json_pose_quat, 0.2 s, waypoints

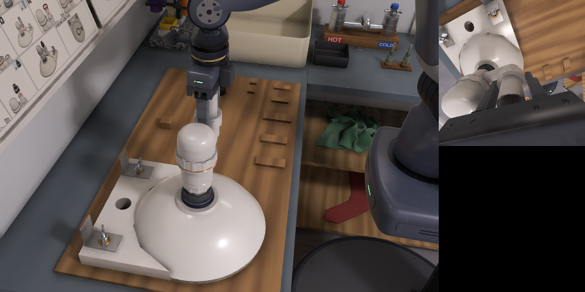R 521 113 994, 0 0 -100, -8 -100 0, 54. Base. Camera 369 777 1494, 14 -75 -65, -98 -21 2
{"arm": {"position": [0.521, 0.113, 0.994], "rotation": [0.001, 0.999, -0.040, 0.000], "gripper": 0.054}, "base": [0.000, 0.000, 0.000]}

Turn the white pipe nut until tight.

{"arm": {"position": [0.520, 0.113, 0.994], "gripper": 0.069}}
